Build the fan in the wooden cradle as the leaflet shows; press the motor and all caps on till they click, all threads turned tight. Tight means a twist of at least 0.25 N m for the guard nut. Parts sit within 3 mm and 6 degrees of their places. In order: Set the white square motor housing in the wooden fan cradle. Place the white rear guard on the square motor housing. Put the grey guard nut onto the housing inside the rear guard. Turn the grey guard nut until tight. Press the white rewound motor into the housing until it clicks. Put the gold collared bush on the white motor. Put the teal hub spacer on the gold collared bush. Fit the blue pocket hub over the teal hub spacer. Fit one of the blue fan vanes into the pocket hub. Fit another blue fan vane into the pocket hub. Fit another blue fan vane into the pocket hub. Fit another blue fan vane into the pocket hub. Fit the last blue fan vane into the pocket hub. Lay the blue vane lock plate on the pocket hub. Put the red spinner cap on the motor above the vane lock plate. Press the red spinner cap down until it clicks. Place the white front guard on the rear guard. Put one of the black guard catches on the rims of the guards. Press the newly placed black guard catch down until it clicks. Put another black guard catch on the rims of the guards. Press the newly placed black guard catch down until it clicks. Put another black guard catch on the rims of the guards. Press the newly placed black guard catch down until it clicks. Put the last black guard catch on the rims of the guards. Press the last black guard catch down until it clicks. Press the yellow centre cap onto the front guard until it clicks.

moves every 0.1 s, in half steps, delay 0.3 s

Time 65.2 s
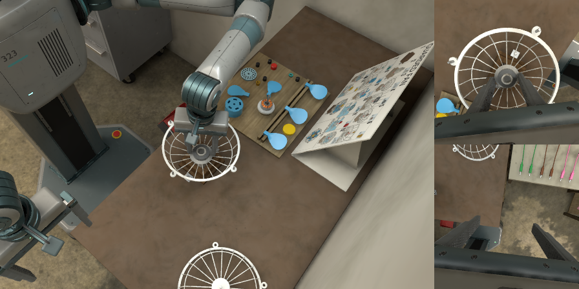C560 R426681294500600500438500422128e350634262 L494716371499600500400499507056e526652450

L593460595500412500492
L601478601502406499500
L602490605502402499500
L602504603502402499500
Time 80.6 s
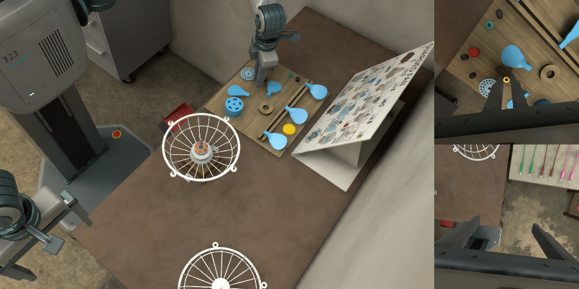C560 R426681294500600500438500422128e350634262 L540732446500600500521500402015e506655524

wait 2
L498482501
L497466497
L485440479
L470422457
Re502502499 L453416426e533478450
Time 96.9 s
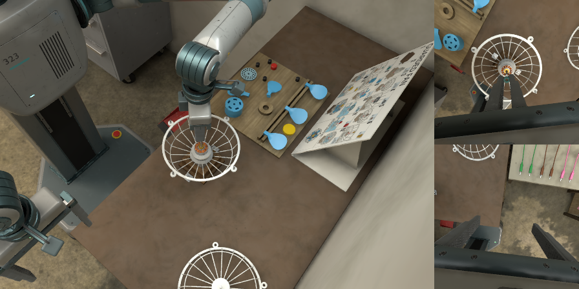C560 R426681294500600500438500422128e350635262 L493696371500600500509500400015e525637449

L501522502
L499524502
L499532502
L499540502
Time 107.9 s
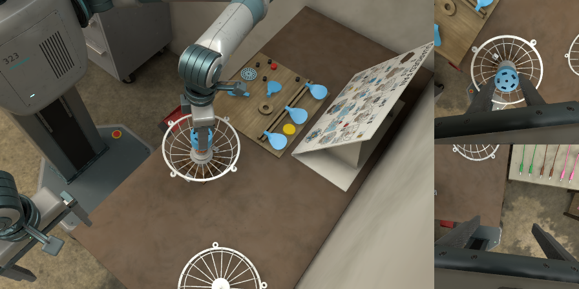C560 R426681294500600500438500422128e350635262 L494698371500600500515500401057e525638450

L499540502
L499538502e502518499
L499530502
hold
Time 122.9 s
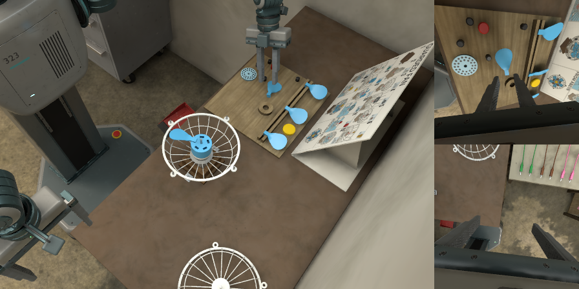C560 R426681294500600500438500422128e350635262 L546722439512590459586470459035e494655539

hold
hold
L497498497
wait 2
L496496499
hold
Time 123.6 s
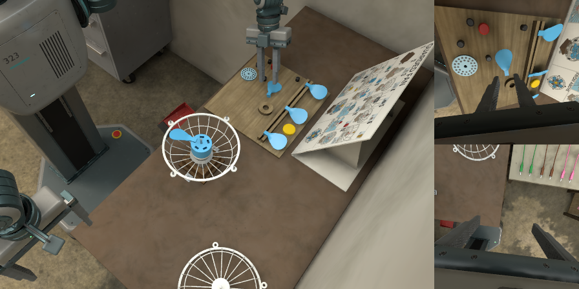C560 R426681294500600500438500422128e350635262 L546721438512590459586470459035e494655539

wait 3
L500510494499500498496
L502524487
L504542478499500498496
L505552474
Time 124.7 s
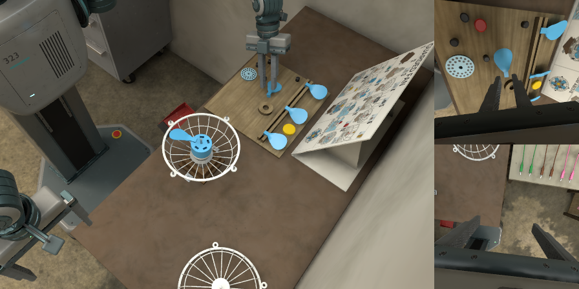C560 R426681294500600500438500422128e350635262 L547727436513590459586469459027e496656536

hold
hold
L498498499500500500496
hold
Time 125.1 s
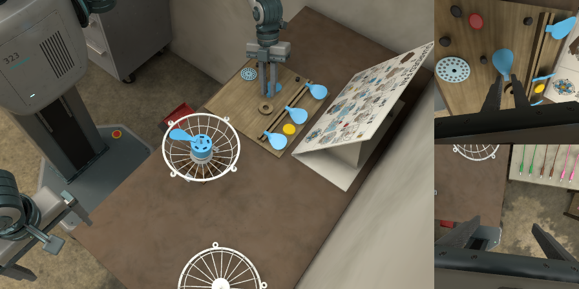C560 R426681294500600500438500422128e350635262 L548731434512590459586469459023e498657535

L498496501500500500496
L498496501500500500496
L498496501500500500496
L498498501500500500496
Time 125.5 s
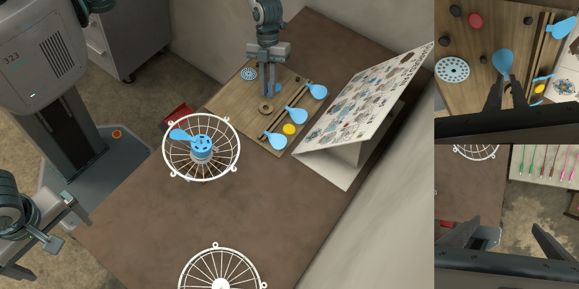C560 R426681294500600500438500422128e350635262 L548732433512590459586469459017e498657534

L498498501499500498497
L498498501499500498497
hold
hold
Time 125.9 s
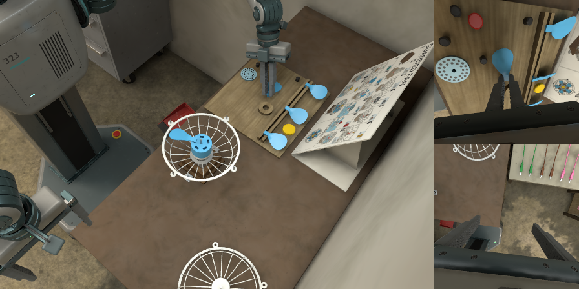C560 R426681294500600500438500422128e350635262 L548731434512590459586469459011e498657535

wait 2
L498484499
L495466497501502502500
L480440483502508501500e512488490
L463420465507516502500e523484479
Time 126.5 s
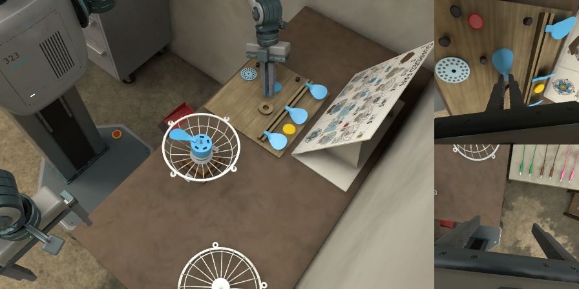C560 R426681294500600500438500422128e350635262 L548731434513590459586469459011e498657535

Re500498500 L436414440511526503500e539480455
L418420420514536506500e555478432
L404426408517542508500
L399428405519544507500
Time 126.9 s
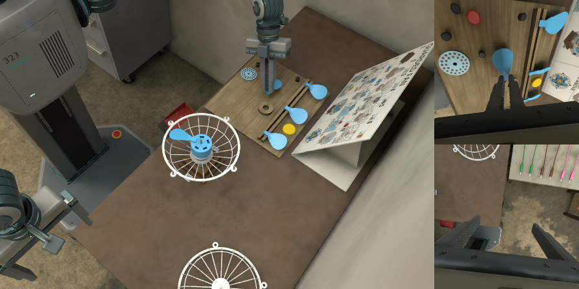C560 R426681294500600500438500422128e350635262 L546724432511591459584470455011e498655534

L397430406519544507500
L397430406519544507500
L399432407520544504500e566458365
L401436406520544504500e560448357
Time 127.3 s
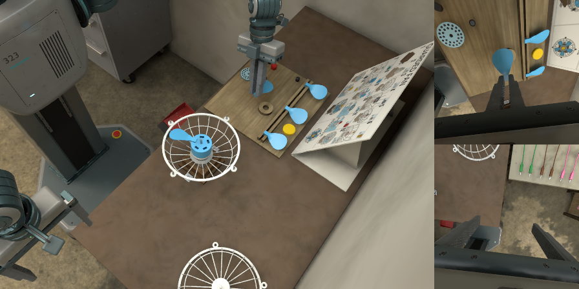C560 R426681294500600500438500422128e350635262 L530711416499594467572478434011e510650518

L402446408520542503500
L402458408517540501500
L405472411516540499500
L413482417516540499500
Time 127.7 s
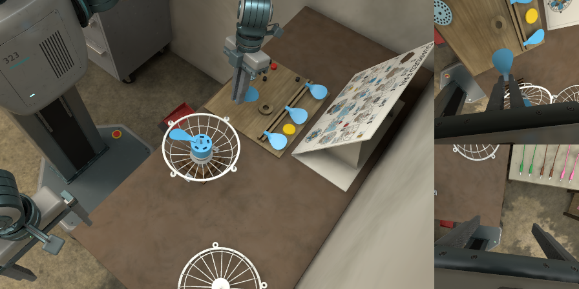C560 R426681294500600500438500422128e350635262 L517702403491597478557487419011e518645503

L433490435515532500500
L451494454510522499500
L469496474504514499500
L481496487502508499500
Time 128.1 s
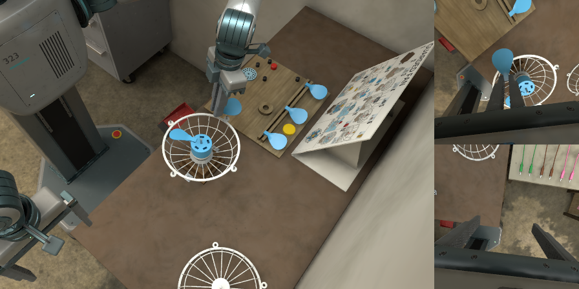C560 R426681294500600500438500422128e350635262 L500696387487599492535497407011e525638474

hold
hold
hold
hold
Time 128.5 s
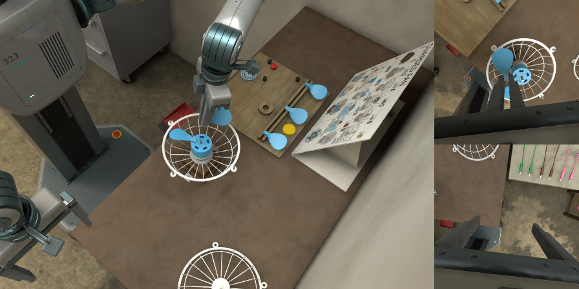C560 R426681294500600500438500422128e350635262 L496696383487599496528500404011e525637468

hold
hold
hold
L499500504
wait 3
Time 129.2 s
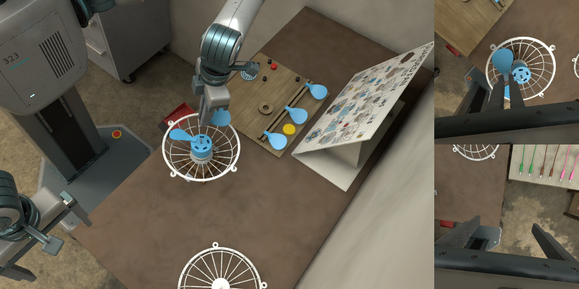C560 R426681294500600500438500422128e350635262 L495696382487599496527500404011e525637467

hold
L501500489
L506504477e501498475
L510510457500502500500e501500456
L515516445e501502448
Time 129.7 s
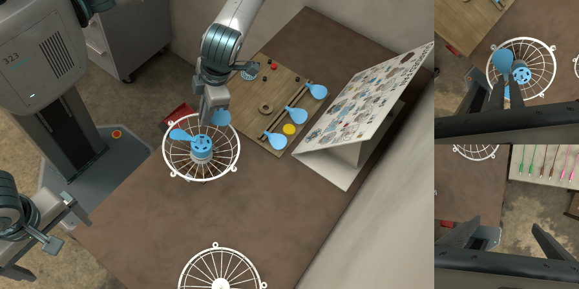C560 R426681294500600500438500422128e350635262 L495696383487599496527500404011e525637467

L512522450
L508526464
L504524480
L502520491
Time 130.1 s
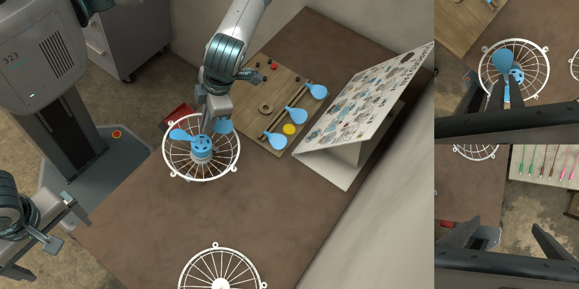C560 R426681294500600500438500422128e350635262 L497698375486599497526500404011e525637460

L499516498
L498516501
L499516502
L499516502
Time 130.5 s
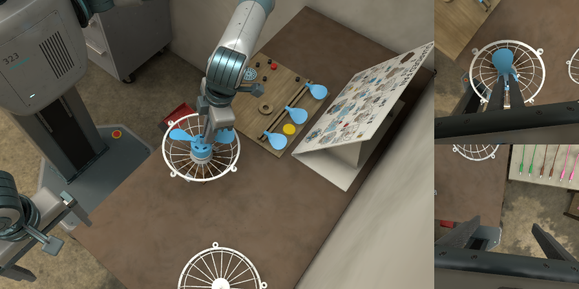C560 R426681294500600500438500422128e350635262 L498702372486599497526500404011e526639458

hold
hold
hold
hold
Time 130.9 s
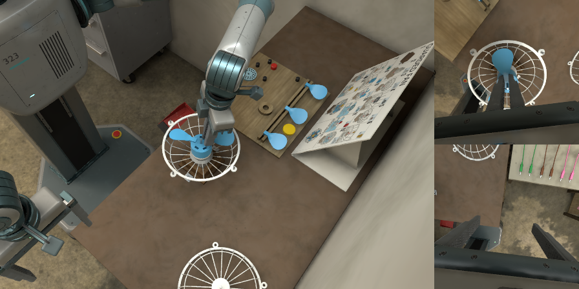C560 R426681294500600500438500422128e350635262 L498705372486599496526500404011e526641458

L499500502500500500508
hold
hold
hold
L501496502
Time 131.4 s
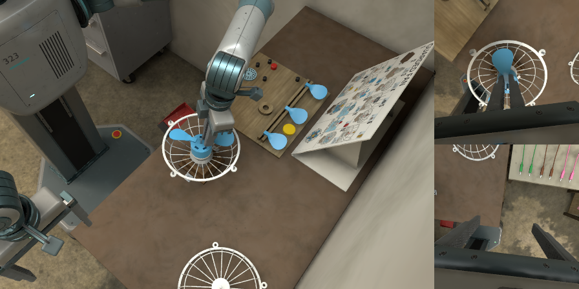C560 R426681294500600500438500422128e350635262 L498705372486599496526500404019e526641458

L501482502
L502468501499496498500
L515454508501478496500
L532450518502454493500
L555458525505426490500e495464531
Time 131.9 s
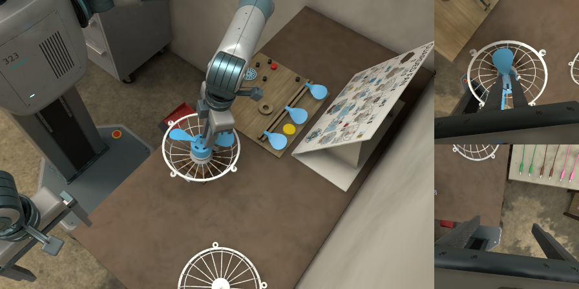C560 R426681294500600500438500422128e350635262 L498705372486599497526500404019e526641458

L572472533507404489500e494466537
L583488540511390488500
L590498544514384490516
L591508546516382489500
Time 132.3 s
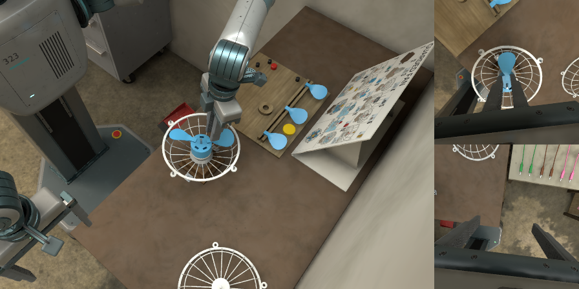C560 R426681294500600500438500422128e350635262 L504697375491600495551500414019e525635462

L591518546516382491500
L585534546517382495500e500504508
L582548544516382499500e502514501
L580562545518382503500e504522499
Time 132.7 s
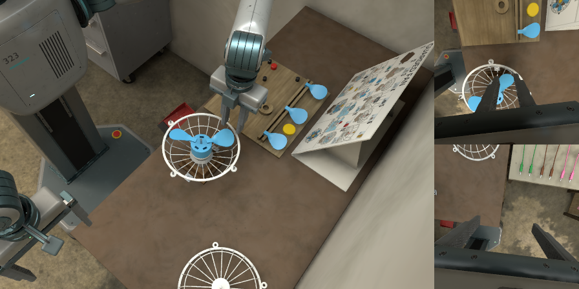C560 R426681294500600500438500422128e350635262 L516697380498600498588501453035e525633466

L578574544516382506500e506534498
L575578542516386506500e507538494
L570576540514394504500e507538494
L555560532511416503500
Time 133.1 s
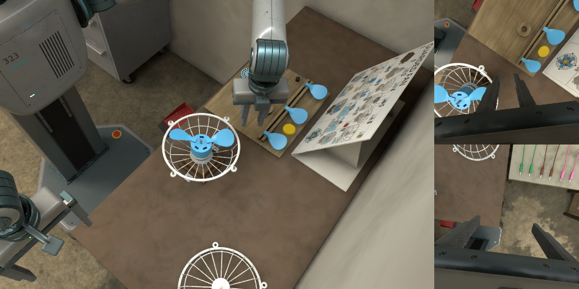C560 R426681294500600500438500422128e350635262 L530704387497600507599502516035e525634467

L540544523509438502500
L521524515506464500500
hold
hold
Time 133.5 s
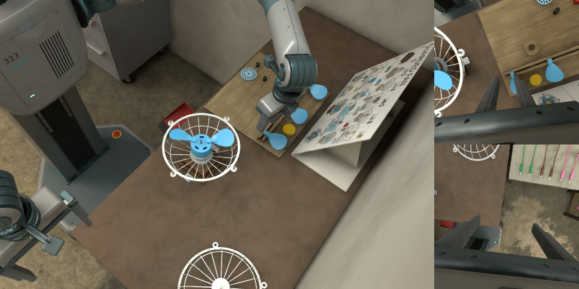C560 R426681294500600500438500422128e350635262 L541716393488599511573502568035e526640468

hold
hold
L496512501498500499496
L494526502
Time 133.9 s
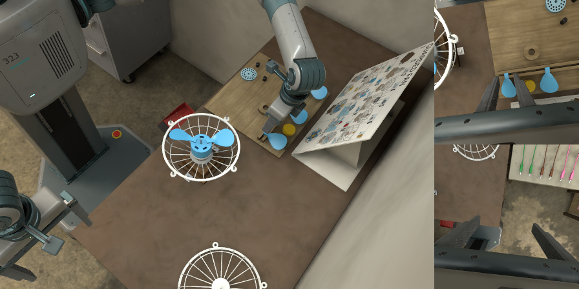C560 R426681294500600500438500422128e350635262 L544719395486598511561500579035e526642467

L491546505498500501496
L492556507
L492552507500500500496
L493538504
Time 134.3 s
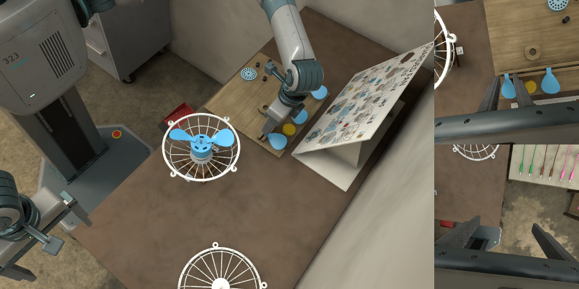C560 R426681294500600500438500422128e350635262 L544721395486598511561500579027e526642468

hold
L497508503
hold
hold
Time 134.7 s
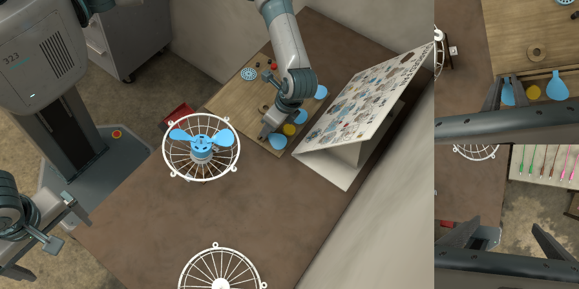C560 R426681294500600500438500422128e350635262 L543730395486598511561500579023e526647468

L498498501500500500496
hold
L498498501500500500496
hold
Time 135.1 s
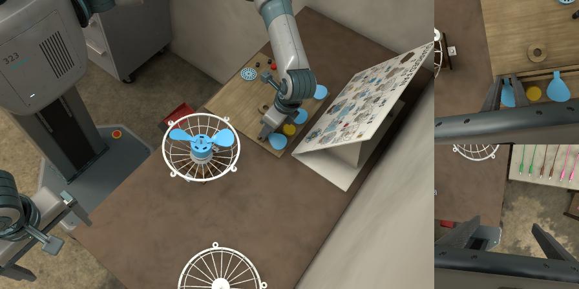C560 R426681294500600500438500422128e350635262 L543730396486598511561500579023e526647468

L498498501500500500496
hold
L498498501500500500497
hold
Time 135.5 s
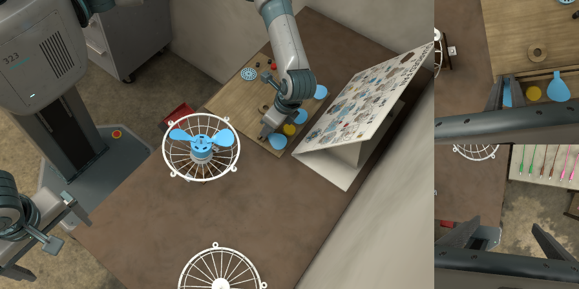C560 R426681294500600500438500422128e350635262 L543730396486598511561500579012e526647468

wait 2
L499488502
L498474501
L496452499e498474499
L488434495500502500500
L465416481499508498500
L437404464499514498500
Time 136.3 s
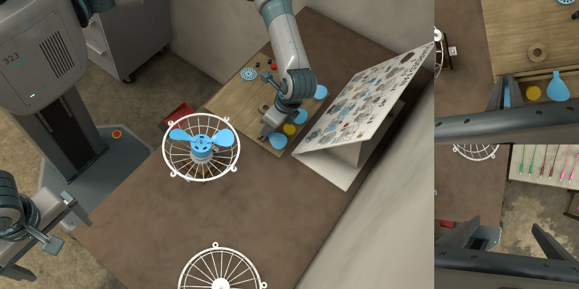C560 R426681294500600500438500422128e350635262 L543729396486598511561500579011e526647468

L417396452499518498500
L406394444499520498500e493446456
L399396442499520498500e490440447
L396402439498522499500e489442441
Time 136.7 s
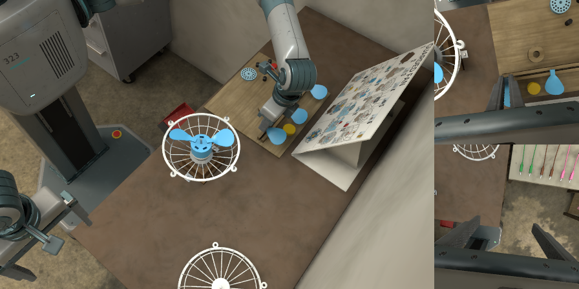C560 R426681294500600500438500422128e350635262 L539718393487599511564500577011e526641468

L389420437498522501500e488452433
L382444433498522501500e488464424
L379472430498522501500e488474416
L384492432498522499500e486484412
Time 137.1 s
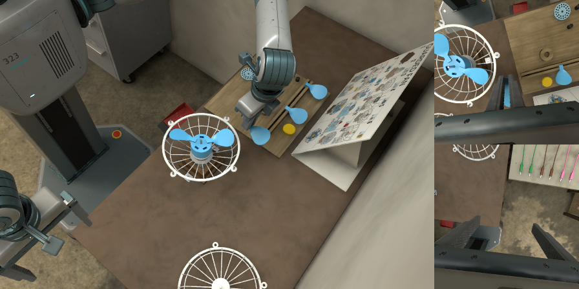C560 R426681294500600500438500422128e350635262 L522699382490599511573499568011e524629459

L407504446498518499500e488494426
L435506465498514501500e491498448
L463506480
L478504490
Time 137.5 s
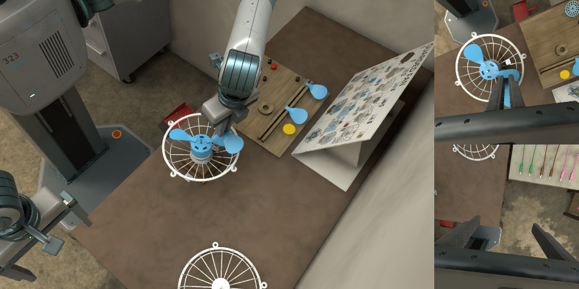C560 R426681294500600500438500422128e350635262 L505695373492599512580500560011e522626449

hold
hold
hold
L499498502
